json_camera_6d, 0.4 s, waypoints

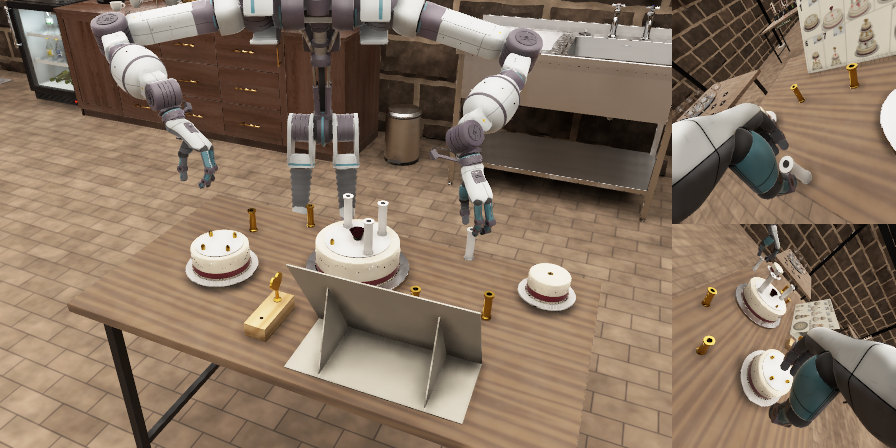R -409 -133 1722, -12 95 29, 85 25 -46, 62, tips 21 17 153, 30 98 154, 6 99 155. L 392 1 1711, 1 86 51, -35 -48 81, 45, tips 21 -26 153, 30 -91 155, 6 -91 154. Base. Camera 1750, -1 -86 -51
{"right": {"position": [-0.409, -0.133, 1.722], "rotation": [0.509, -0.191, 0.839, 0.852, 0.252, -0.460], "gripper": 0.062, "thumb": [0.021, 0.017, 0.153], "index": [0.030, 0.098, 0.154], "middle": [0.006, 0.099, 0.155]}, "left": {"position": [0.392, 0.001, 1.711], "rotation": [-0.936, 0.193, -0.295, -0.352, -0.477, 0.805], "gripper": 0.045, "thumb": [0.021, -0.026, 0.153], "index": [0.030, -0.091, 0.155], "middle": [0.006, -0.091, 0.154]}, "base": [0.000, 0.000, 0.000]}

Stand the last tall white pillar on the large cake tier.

{"right": {"position": [-0.409, -0.133, 1.721], "rotation": [0.509, -0.190, 0.839, 0.852, 0.252, -0.460], "gripper": 0.062, "thumb": [0.021, 0.017, 0.153], "index": [0.030, 0.099, 0.154], "middle": [0.006, 0.099, 0.155]}, "left": {"position": [0.391, 0.031, 1.728], "rotation": [-0.936, 0.193, -0.295, -0.352, -0.476, 0.806], "gripper": 0.031, "thumb": [0.022, -0.033, 0.153], "index": [0.030, -0.083, 0.155], "middle": [0.006, -0.083, 0.154]}, "base": [0.000, 0.000, 0.000]}
